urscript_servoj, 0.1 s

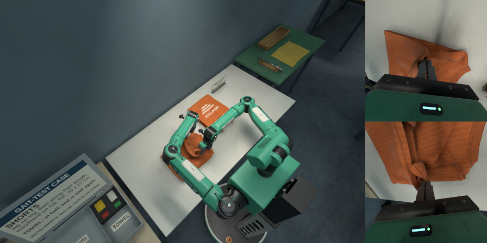R joints 80 27 -90 118 -100 71 93, 449 23 914, -1 33 -94, -4 -94 -33, 3. L joints 95 5 -108 75 -88 93 66, 633 15 915, 1 33 -94, -4 -94 -33, 3. Torso joints 617. Base. Camera 47 514 2240, 44 -36 -82, -67 -74 -4
servoj([1.3926, 0.4744, -1.5624, 2.0578, -1.7475, 1.2472, 1.6177]) # right
rq_move(249) # right
servoj([1.6596, 0.0946, -1.8767, 1.3015, -1.5419, 1.6180, 1.1505]) # left
rq_move(247) # left
set_torso([0.617])
set_base([0.000, 0.000, 0.0000])

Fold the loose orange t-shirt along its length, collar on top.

servoj([1.3451, 0.5530, -1.5674, 2.0894, -1.7786, 1.1893, 1.5688]) # right
rq_move(252) # right
servoj([1.6322, 0.0156, -1.8988, 1.2207, -1.5515, 1.6361, 1.1513]) # left
rq_move(254) # left
